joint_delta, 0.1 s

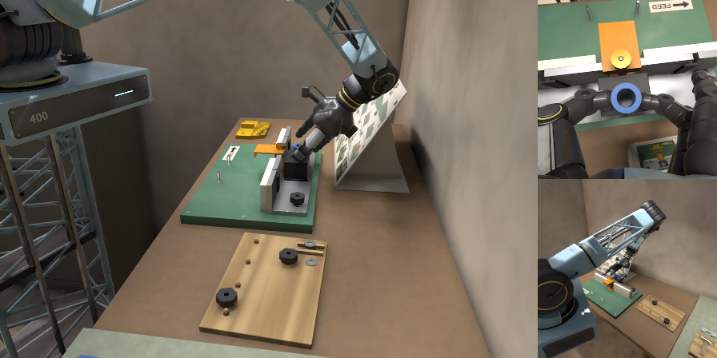R joints -9 67 46 88 -23 73 -43, 477 426 96, -60 -13 -79, -21 98 0, 29, tips 0 -29 157, 30 99 175, 0 23 159, -30 99 175. Torso joints 581. Base. Camera 942 -490 518, -47 77 -44, 86 52 -1

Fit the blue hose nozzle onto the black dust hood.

R500501500499500501499485t500504499i500500500m500494498r500500499 B500500500
